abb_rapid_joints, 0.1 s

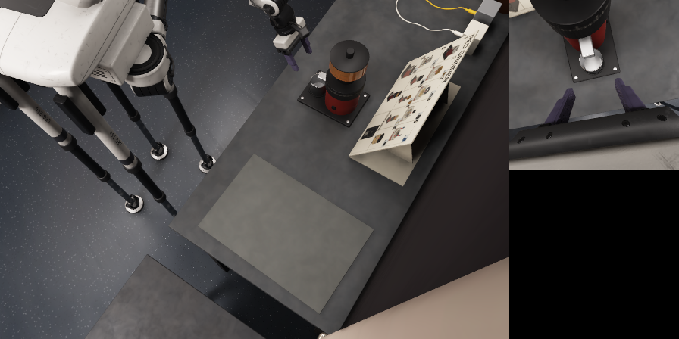R joints -113 102 93 122 -102 -57 8, 585 299 139, 41 -11 -90, -25 -97 0, 69. Torso joints 635. Base. Camera 834 -534 1324, -20 33 -92, 94 34 -8
MoveAbsJ [-112.9,102.0,92.6,121.8,-102.3,-56.5,7.6], vmax, fine, tool0;
g_MoveTo 68.8;
Set_torso [634.9];
Set_base [0.0,0.0,0.0];

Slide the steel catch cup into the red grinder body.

Stop;
